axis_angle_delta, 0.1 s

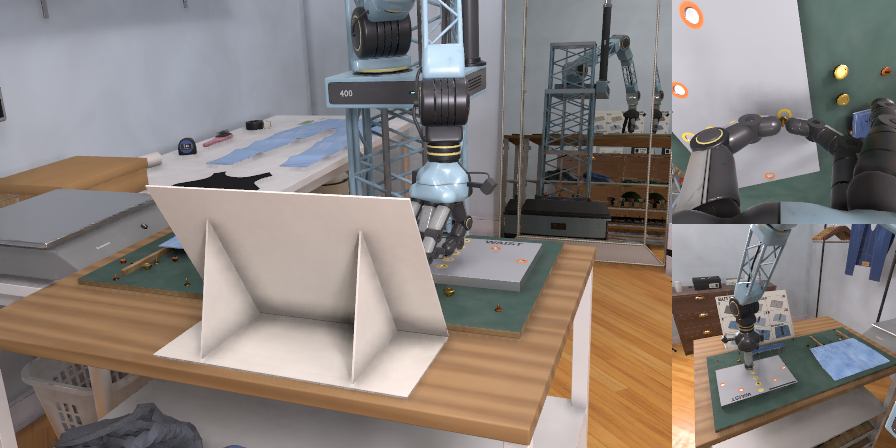R 703 366 52, 7 -1 -100, 96 -27 7, 5, tips 0 -16 158, 30 115 165, 0 12 160, -30 115 164. Base. Camera 1952 776 520, -86 -43 -29, -43 90 -7

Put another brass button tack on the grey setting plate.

position: 0.0 -0.1 -0.2; gripper: 0.1; thumb: 0.0 0.1 -0.1; index: 0.0 0.0 0.0; middle: 0.0 -0.3 -0.1; ring: 0.0 0.0 0.0
base: 0.0 0.0 0.0
